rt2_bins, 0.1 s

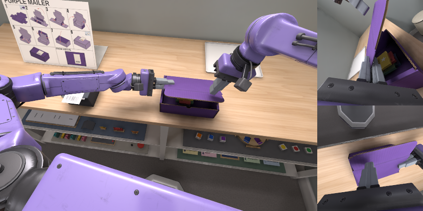R 459 -72 1061, -4 26 -96, -15 95 26, 0. L 503 81 982, 33 -93 -18, -50 -1 -87, 8. Base. Head 16 59. Camera 115 19 1465, 49 14 -86, 28 -96 0

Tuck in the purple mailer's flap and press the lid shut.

0 125 143 125 127 127 128 255 128 128 128 128 128 128 255 128 128 128 128 128
